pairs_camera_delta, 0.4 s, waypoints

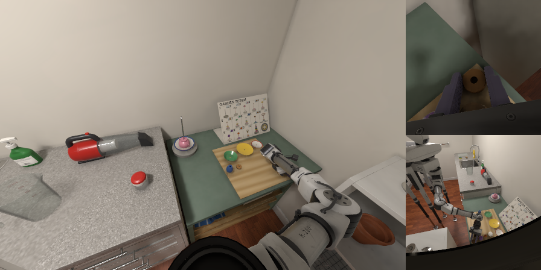R 499 219 774, 72 61 35, -17 64 -75, 33. Base. Head 14 40. Camera 692, 0 -76 -65

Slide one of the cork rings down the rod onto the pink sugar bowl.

position x=-1 y=-14 z=-12 grip=-10
